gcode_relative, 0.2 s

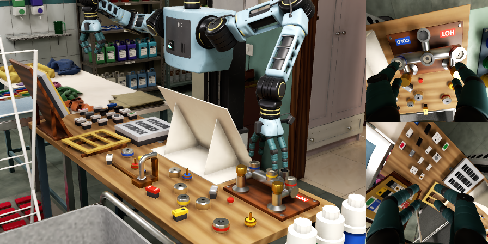R 320 -400 355, 0 0 -100, -71 71 0, 27, tips 19 -22 131, 19 22 131, -19 22 131, -19 -22 131. L 122 565 136, 0 0 -100, 7 100 0, 107, tips 19 62 132, 19 -61 131, -19 -61 131, -19 61 131. Base. Camera 1011 1592 684, -47 -83 -31, -87 50 -1

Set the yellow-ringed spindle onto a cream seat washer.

T2 G91 G1 X0.0 Y0.0 Z0.0 A0.0 B0.0 C0.0 S111.7
T2 M100 (thumb) 0.0 3.1 -0.2
